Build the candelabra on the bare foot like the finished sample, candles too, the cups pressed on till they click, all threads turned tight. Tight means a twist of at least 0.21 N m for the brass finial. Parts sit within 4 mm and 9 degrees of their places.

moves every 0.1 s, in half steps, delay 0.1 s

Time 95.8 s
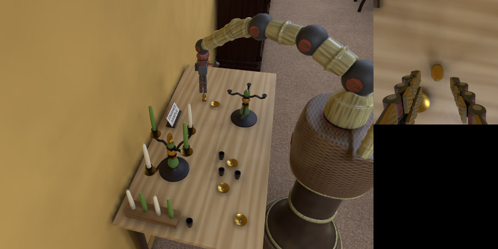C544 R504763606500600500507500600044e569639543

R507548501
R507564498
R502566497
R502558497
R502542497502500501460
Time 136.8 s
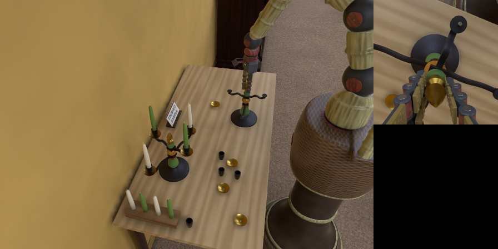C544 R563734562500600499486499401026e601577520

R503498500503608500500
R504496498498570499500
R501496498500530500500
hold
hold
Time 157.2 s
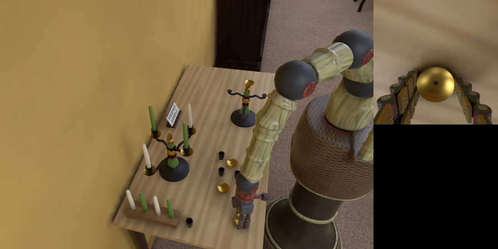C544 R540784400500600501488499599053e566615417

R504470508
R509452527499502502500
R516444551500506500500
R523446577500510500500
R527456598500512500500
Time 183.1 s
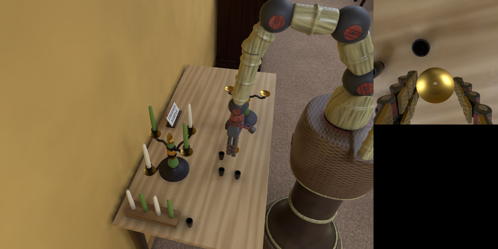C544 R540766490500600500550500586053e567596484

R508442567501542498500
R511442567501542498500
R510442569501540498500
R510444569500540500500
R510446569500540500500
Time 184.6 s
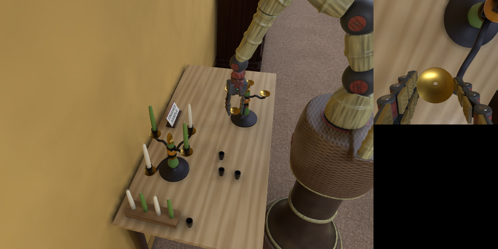C544 R544742530500600500598500520053e585580504

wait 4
R501498498
hold
hold
R501496498
hold
R511496496
R530498491
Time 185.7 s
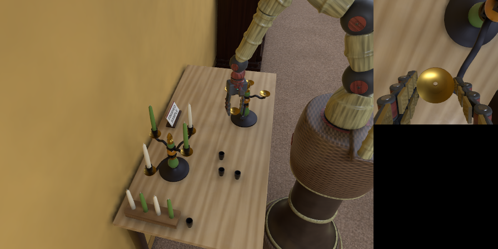C544 R543743530500600500598500520053e585580504

R545500485
R552500482
R545502485
R527504491
R511508496
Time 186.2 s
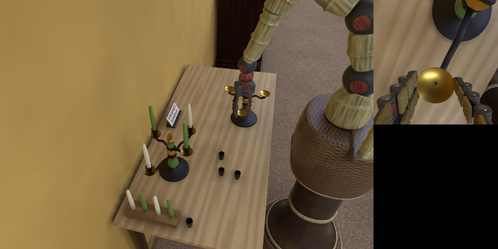C544 R554743526500600500598500520053e589578504

R504510498
R503510500
R504510498
R504508498
hold
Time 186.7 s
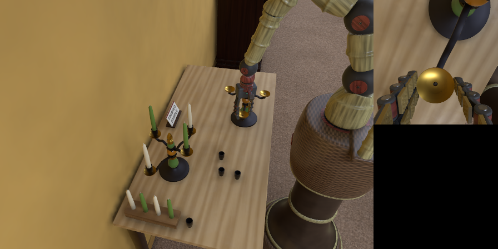C544 R554747526500600500598500520053e588581505

hold
hold
R501504498
R501510498
R503510500
R503504500500500500515
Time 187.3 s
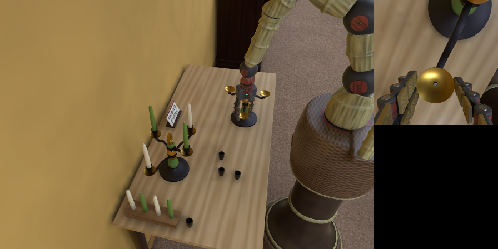C544 R554749526500600500598500520053e587582506

hold
hold
hold
R500498500
hold
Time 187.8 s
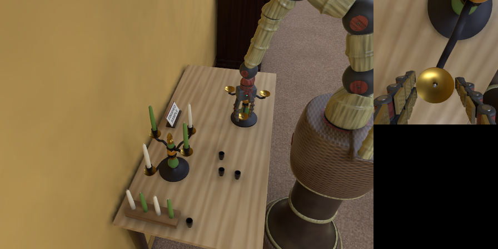C544 R554749526500600500598500520068e586583506

hold
hold
R503484500
R501470498
R498452493500496500500
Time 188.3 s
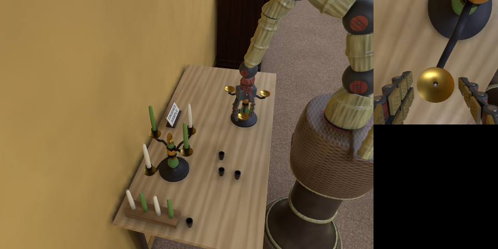C544 R554747526500600500598500520068e588581505

R491448485500488500477
R483458474500478500500
R473474463500470500500
R468490457500464500500
R465498454500462500500
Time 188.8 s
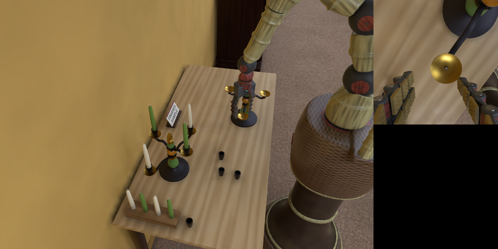C544 R549739519500600500592500540058e589575497

R466504453498460499500
R466508453499460502500
R467520454499460502500
R467532454499460502500
R465546454499460502500
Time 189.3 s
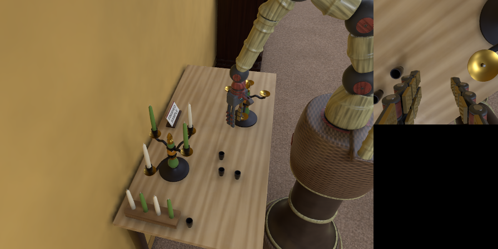C544 R539745505500600500569500573045e581579491

R465556454499462502500
R467560454499462502500
R467560454499460502500
R469560455499460502500
R471558457499462502500
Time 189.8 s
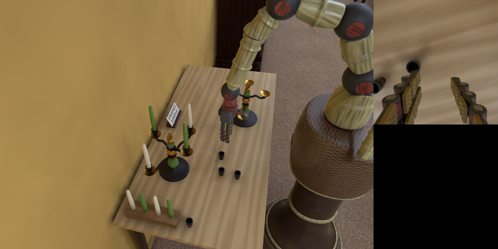C544 R530759494501600500542500591045e568593486

R473550463499468502500
R476540469500474503500
R483526479500482503500
R494514488499488502500
R498504496
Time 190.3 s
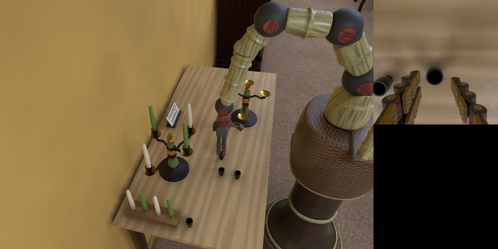C544 R525770487500600500522500598045e561602481

hold
hold
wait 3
R503496502
hold
R503496502
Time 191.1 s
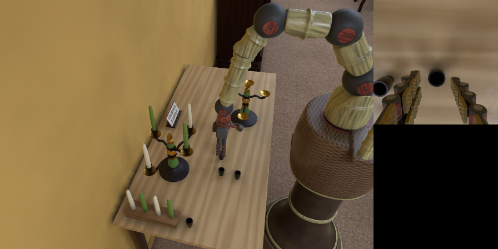C544 R525770487500600500522500598045e561602481

hold
hold
R502502501
R502512501
R504526501
R504534501
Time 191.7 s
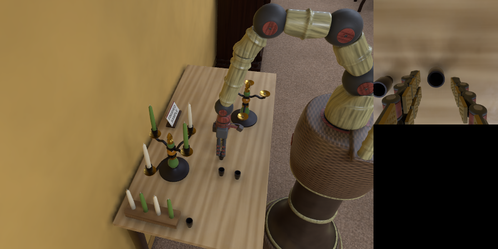C544 R525772487500600500522500598045e559605482

R502534501
R502530501500500500460
R504518501500500500460
R503508500502500501460
Re481504505
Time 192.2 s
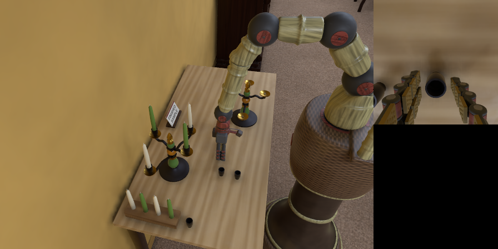C544 R525780487501600500522500598045e557611482

hold
R503496502500500500460
R503498502
hold
hold
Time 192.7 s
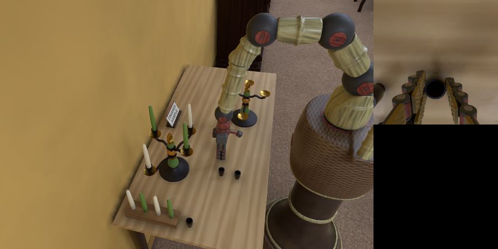C544 R525780487500600500522500598028e556610482

R503484502
R502470507
R503446522499502502500
R505430542500504500500
R507424569500506500500
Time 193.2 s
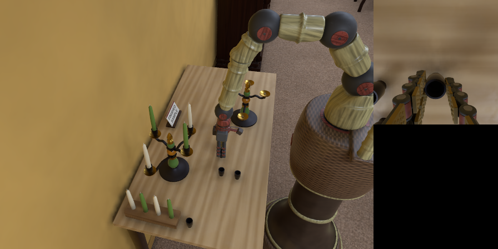C544 R525773490500600500523500597028e560603485

R510428587498508499500
R513430597498510499500
R513430600501510498500
R517430598503510500500
R523432597501512498500
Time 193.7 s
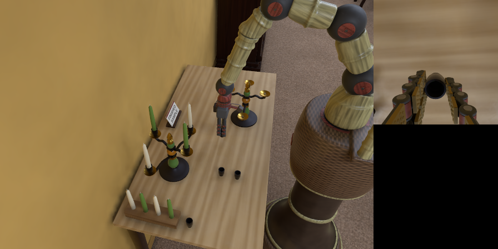C544 R527753515500600499531501595028e571590498

R526430597501512498500
R526430597501510498500
R530430595501510498500
R531430596501510498500
R535432594503510500500
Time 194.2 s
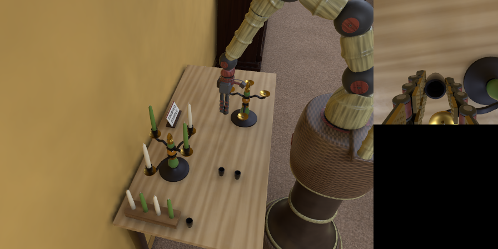C544 R534736540500600499540501592028e584580508

R537434592503510500500
R541442593500512500500
R547454595500512500500
R553476598501512498500
R556496597501512498500
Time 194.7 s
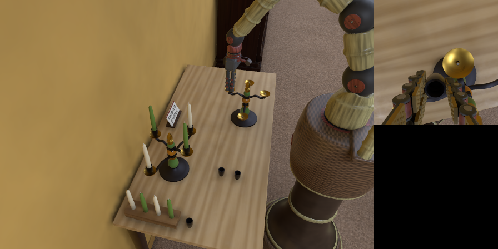C544 R544724565499600499549501587028e595576517

R558516594501512498500
R559530590503510500500
R559542580503510500500
R556546572503510500500
R548540558503508500500
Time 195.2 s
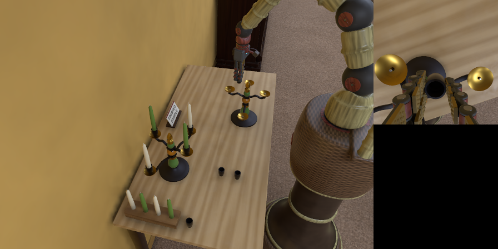C544 R557731586500600499556501583028e600585532

R539530544503506500500
R526518525
R514508514501502498500
R506502505
hold
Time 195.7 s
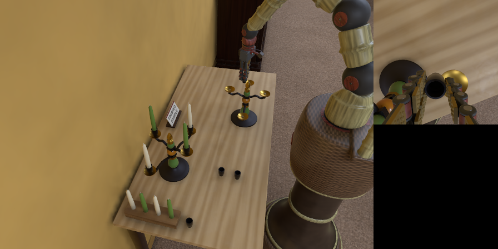C544 R565738596500600500560500580028e602589537

hold
hold
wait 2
R499496494
R501494493
hold
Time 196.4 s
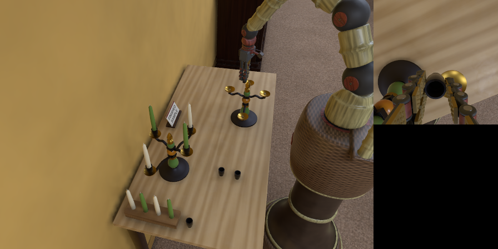C544 R564738595500600500560500580028e602589537

hold
hold
hold
R515498504
R529498508
R537500511
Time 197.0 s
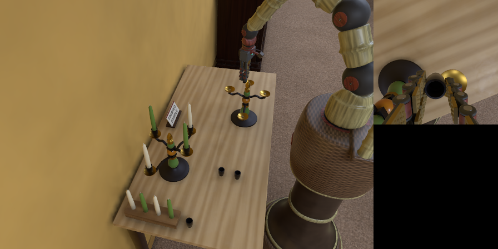C544 R566738596500600500560500580028e603589538

R537500511
R527502508
R516504502
R504506498
R501508496
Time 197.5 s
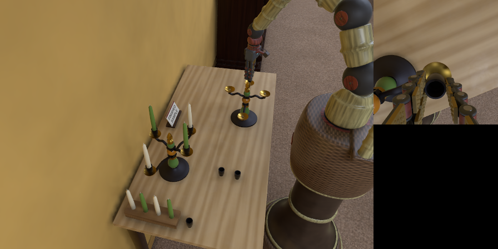C544 R573740599500600500560500580028e606590540

R500510497
R502510497
R502508497
R501504498
R501502498
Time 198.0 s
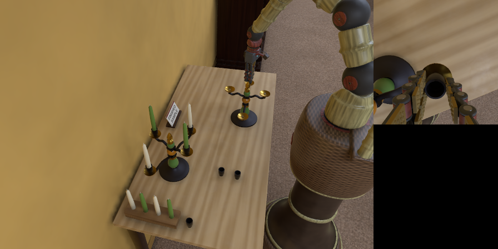C544 R573743599500600500560500580028e605592541

hold
hold
R501506496
R501512496
R501520496
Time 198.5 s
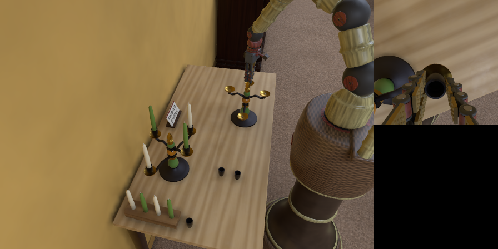C544 R573743599500600500560500580028e605592541

R501528496
R501532496
R502536494
hold
hold
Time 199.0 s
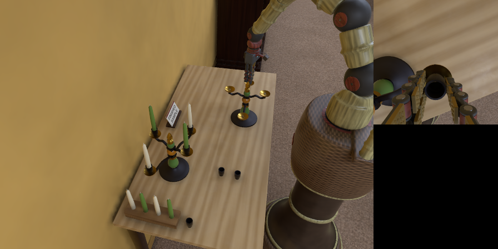C544 R573745599500600500560500580028e604595543

R501512496
R501502496
R501500496
hold
hold
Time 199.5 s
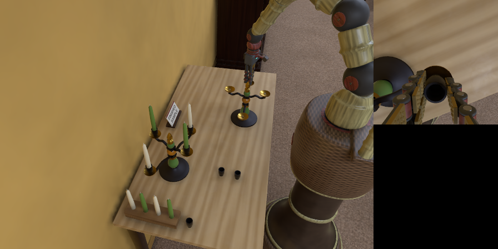C544 R572746599500600500560500580027e604594542

R501496496
R501492496
R501490496
hold
hold
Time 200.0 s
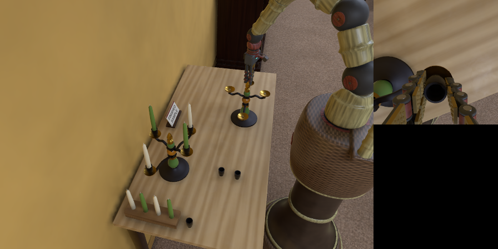C544 R572746599500600500560500580027e605594542

R501492496502500501515
hold
hold
hold
R501494498
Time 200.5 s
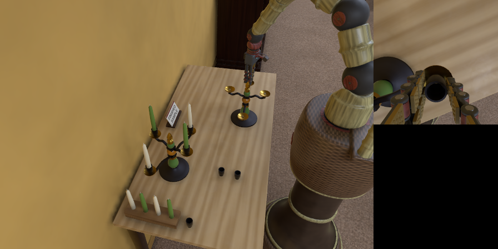C544 R572745598500600500560500580042e605593542

hold
hold
hold
R502490497
R501478496
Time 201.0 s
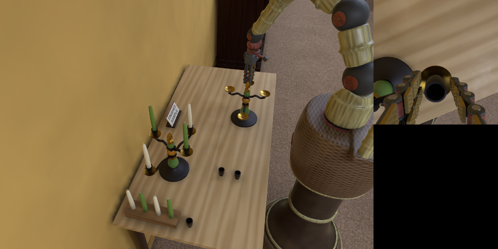C544 R572745599500600500560500580042e605593542

R498454496
R497428495
R486412489500500500503
R470410477498498499500
R454416461498494499500
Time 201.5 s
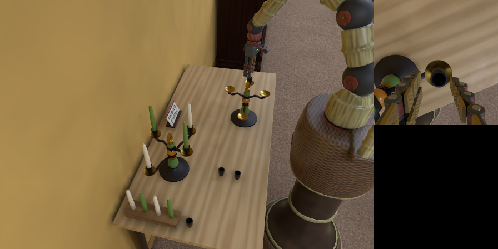C544 R569728597500600500559500581042e607582534

R446426442498492499500
R443434427500492500500
R446442417499490502500
R450454408499488502500
R453472402499488502500
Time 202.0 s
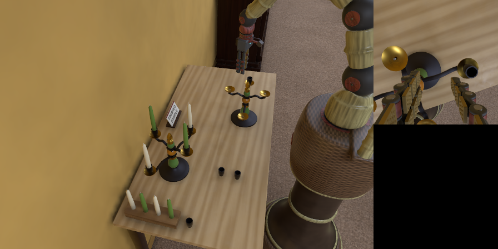C544 R556712578500600501552500585045e604571518

R456490397497490500500
R458506395497490500500
R460522395498488499500
R464538398500488500500
R467546400499490502500
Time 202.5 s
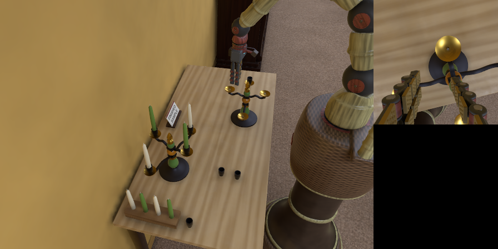C544 R545715552501600501543499590045e599568506

R470552402499490502500
R473554405499490502500
R474558403499490502500
R474556403499490502500
R475556402499490502500
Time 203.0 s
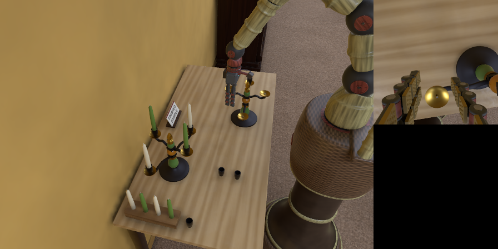C544 R538730527501600501535499594045e588574498

R474556403499490502500
R477558403499490502500
R476556405499488502500
R479556404499488502500
R479556404497490500500
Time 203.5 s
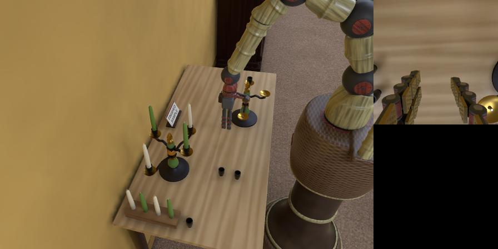C544 R531745502501600501526499597045e576582488

R479556404496490502500
R479556404498490503500
R481558404499490502500
R482554407499490502500
R482552412499492502500
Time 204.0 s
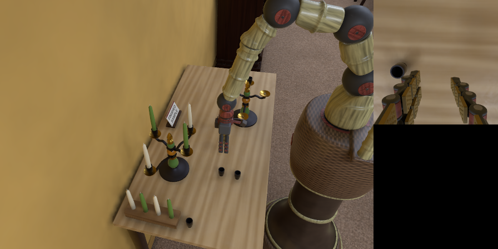C544 R526760476501600501517499598045e565594473

R485544425499492502500
R490536439499494502500
R492524455498496503500
R497514475497496500500
R499504489497498500500
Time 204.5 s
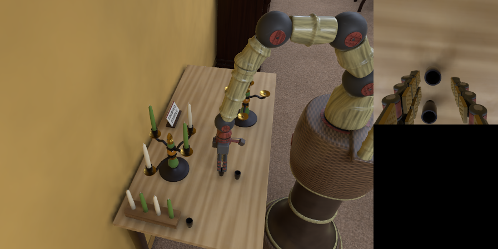C544 R523769462500600501512499599045e559602463

hold
R503498500
hold
hold
hold
hold
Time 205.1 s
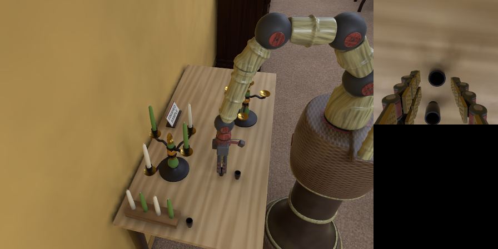C544 R523770461500600500512500599045e559602463

R502496504
hold
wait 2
R503504502
R503512502
R503526502
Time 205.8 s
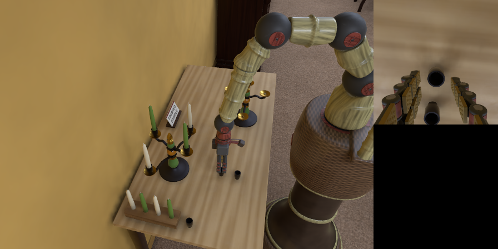C544 R523771462500600500512500599045e559603464

R502534501
R502536501
R502530501502500501460
R504518501502500501460
R504506501499500502460
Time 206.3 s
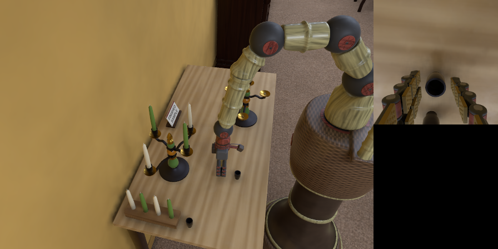C544 R523780462500600501512499599045e555611463

Re482506501
hold
R502498501500500500460
R503498500500500500463
hold
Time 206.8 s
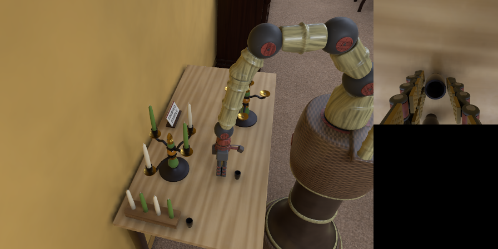C544 R523780462500600500512500599028e554611463

hold
hold
hold
R503486502
R505470507
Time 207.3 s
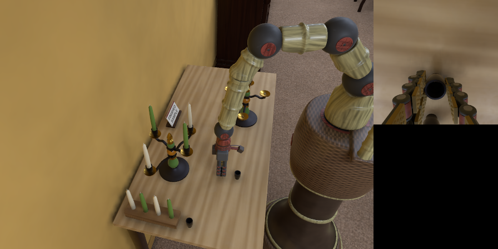C544 R523780462500600500512500599028e554610463

R511450521500504500500
R519436540500506500500
R529432563500508500500
R535434581500512500500
R541438591501514498500
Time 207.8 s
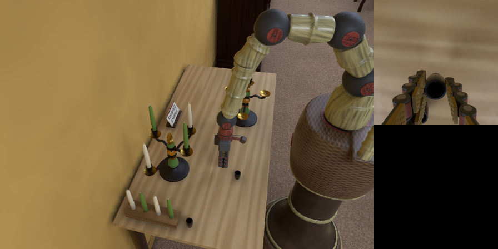C544 R528765474499600499518501598028e562597472

R541440593501514498500
R541442593501512498500
R541440593501512498500
R541440593501514498500
R541440593501514498500
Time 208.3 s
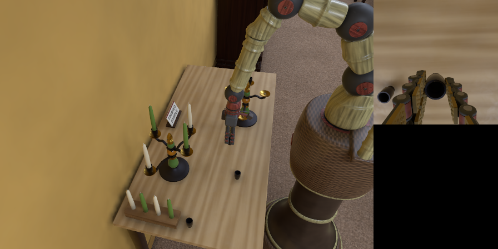C544 R537752495499600499528501596028e575584488

R541442591501512498500
R537446585501512498500
R532458573501510498500
R527468559501508498500
R518482539503506500500
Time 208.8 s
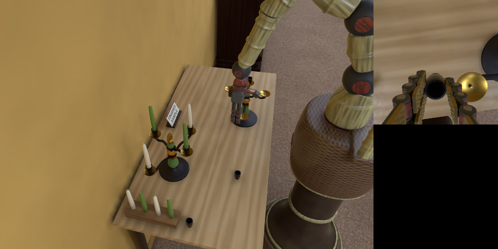C544 R546739517500600499538501593028e587576497

R510490523
hold
hold
R503496500
hold
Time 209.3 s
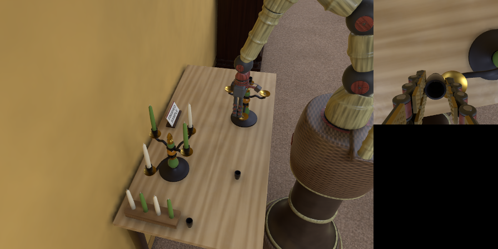C544 R547738521500600500540500592028e588575499

hold
hold
R514498508
R525498517
R534500522
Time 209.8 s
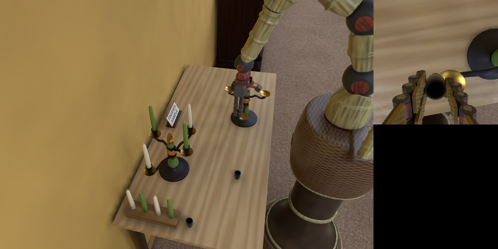C544 R550738523500600500540500592028e589575500

R534502522
R526504515
R513504510
R505506504
R503508500
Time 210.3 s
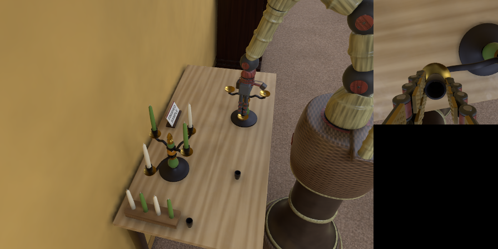C544 R554740527500600500540500592028e591576503

R502510497
R502510497
R503510500
R503508500
hold
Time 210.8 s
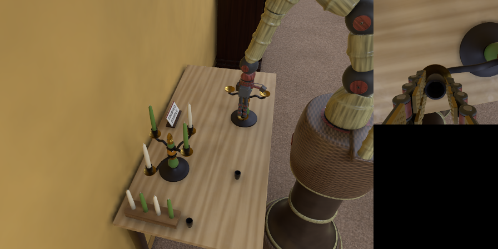C544 R554743526500600500540500592028e589578504

hold
hold
R502506501
R502514501
R503522502
R503530502
